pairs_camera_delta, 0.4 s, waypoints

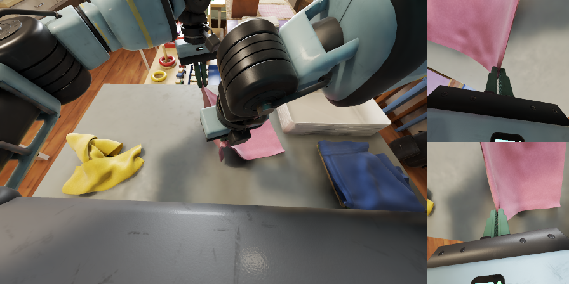R 28 -15 352, -7 28 96, 95 -27 15, 4. L -37 -192 463, 6 61 79, -95 28 -14, 5. Base. Camera 429, 0 -51 -86

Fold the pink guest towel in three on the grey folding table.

R: position x=+47 y=-32 z=-45 rotation rx=-0.4 ry=-8.1 rz=-14.0 grip=-4 | L: position x=-10 y=-10 z=-59 rotation rx=-1.8 ry=-7.3 rz=-14.2 grip=+1 | base forward=+0 left=+0 turn_left=+0.0
